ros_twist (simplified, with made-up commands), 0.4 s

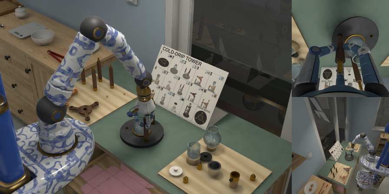R 450 -110 115, 5 0 -100, 51 86 3, 16, tips 0 -17 146, 14 8 146, -13 8 145. Base. Camera -562 -1105 1256, 59 57 -57, 69 -72 -1

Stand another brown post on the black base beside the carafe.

twist: {linear: {x: -0.001, y: -0.001, z: 0.006}, angular: {x: 0.00, y: 0.00, z: 0.00}}
gripper: {position: 0.023}
thumb: {thumb_x: 0.000, thumb_y: -0.049, thumb_z: 0.019}
index: {index_x: 0.054, index_y: 0.035, index_z: 0.029}
middle: {middle_x: -0.053, middle_y: 0.031, middle_z: 0.028}
cmd_vel: {linear: {x: 0.000, y: 0.000}, angular: {z: 0.000}}
